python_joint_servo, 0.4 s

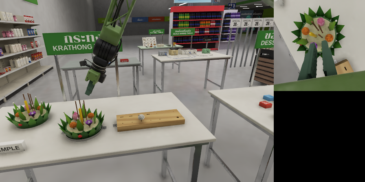R joints -9 49 99 62 12 -83, 975 195 198, 39 26 -88, 55 -83 1, 13. Torso joints 816. Base. Camera 327 597 490, 60 -71 -36, -77 -63 -3
arm.servo_j([-0.161, 0.848, 1.736, 1.074, 0.216, -1.445])
arm.gripper.move(0.013)
torso.move(0.816)
base.move(0.000, 0.000, 0.000)

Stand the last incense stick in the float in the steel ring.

arm.servo_j([-0.143, 0.786, 1.800, 1.054, 0.228, -1.439])
arm.gripper.move(0.064)
